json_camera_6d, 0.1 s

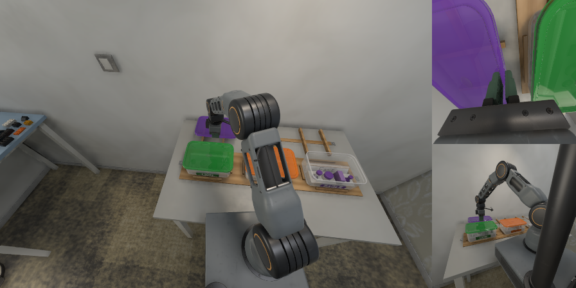R -1 -51 842, 0 61 79, -10 79 -60, 9. Base. Head -2 52. Camera 724, 0 -61 -79
{"arm": {"position": [-0.001, -0.051, 0.842], "rotation": [0.994, 0.084, -0.063, -0.105, 0.790, -0.604], "gripper": 0.009}, "base": [0.000, 0.000, 0.000], "head": [-0.035, 0.910]}

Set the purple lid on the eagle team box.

{"arm": {"position": [0.044, -0.047, 0.811], "rotation": [0.994, 0.083, -0.065, -0.105, 0.788, -0.606], "gripper": 0.007}, "base": [0.000, 0.000, 0.000], "head": [-0.037, 0.910]}
